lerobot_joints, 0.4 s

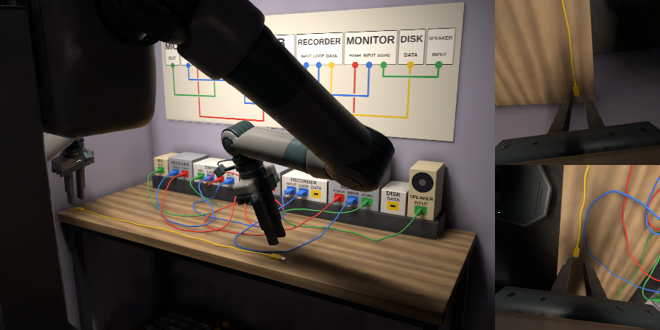R joints 49 19 -87 109 37 -106 165, 473 -69 63, 21 -24 -95, 96 22 16, 28. L joints -15 25 37 108 17 -96 75, 315 668 47, 9 30 -95, -97 -20 -15, 28. Torso joints 923. Base. Camera -337 -777 515, 69 68 -24, 70 -72 -3
{"right_j1.pos": 48.9, "right_j2.pos": 18.6, "right_j3.pos": -87.3, "right_j4.pos": 109.3, "right_j5.pos": 36.8, "right_j6.pos": -105.9, "right_j7.pos": 165.5, "right_grip.pos": 22, "left_j1.pos": -14.9, "left_j2.pos": 25.1, "left_j3.pos": 37.5, "left_j4.pos": 108.2, "left_j5.pos": 16.8, "left_j6.pos": -95.9, "left_j7.pos": 75.5, "left_grip.pos": 22, "t1.pos": 923.3, "forward.pos": 0.0, "left.pos": 0.0, "turn_left.pos": 0.0}

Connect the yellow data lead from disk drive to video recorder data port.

{"right_j1.pos": 48.5, "right_j2.pos": 18.4, "right_j3.pos": -86.9, "right_j4.pos": 107.9, "right_j5.pos": 37.3, "right_j6.pos": -105.3, "right_j7.pos": 165.0, "right_grip.pos": 19, "left_j1.pos": -14.6, "left_j2.pos": 25.2, "left_j3.pos": 37.0, "left_j4.pos": 107.8, "left_j5.pos": 16.5, "left_j6.pos": -96.3, "left_j7.pos": 75.6, "left_grip.pos": 19, "t1.pos": 923.3, "forward.pos": 0.0, "left.pos": 0.0, "turn_left.pos": 0.0}
